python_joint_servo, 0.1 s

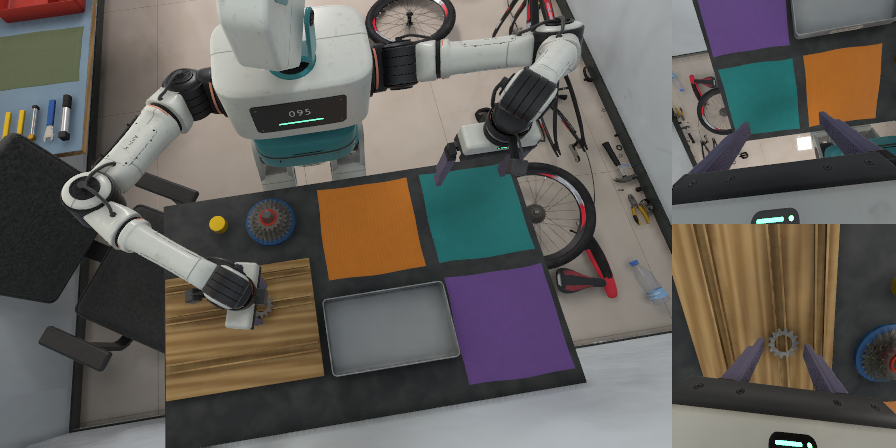R joints 105 33 -103 88 -77 87 -24, 505 -166 41, 0 0 -100, -98 21 0, 73. L joints 139 70 -102 112 -60 115 -132, 329 339 218, 0 0 -100, 0 -100 0, 128. Torso joints 302. Base. Camera 635 23 939, -32 2 -95, 15 99 -3
right.servo_j([1.840, 0.579, -1.789, 1.542, -1.342, 1.514, -0.427])
right.gripper.move(0.073)
left.servo_j([2.431, 1.214, -1.774, 1.953, -1.042, 2.009, -2.312])
left.gripper.move(0.128)
torso.move(0.302)
base.move(0.000, 0.000, 0.000)

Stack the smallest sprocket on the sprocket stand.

right.servo_j([1.836, 0.579, -1.791, 1.543, -1.345, 1.510, -0.426])
